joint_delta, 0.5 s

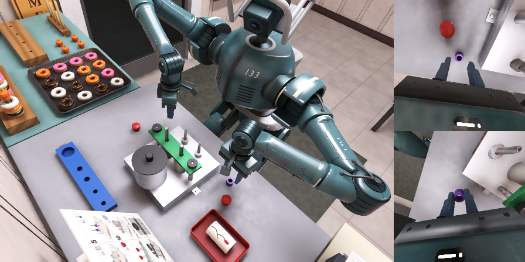R joints 132 30 -119 127 -62 67 125, 322 -99 92, 0 -1 -100, 70 72 0, 23. L joints 96 63 -89 136 -83 93 -105, 310 216 60, 0 1 -100, 2 -100 -1, 40. Torso joints 259. Base. Camera 716 426 771, -46 -45 -76, -76 64 8

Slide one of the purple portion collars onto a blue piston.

R521396583273622625410477 L499500499500498499500500 T501 B500500500
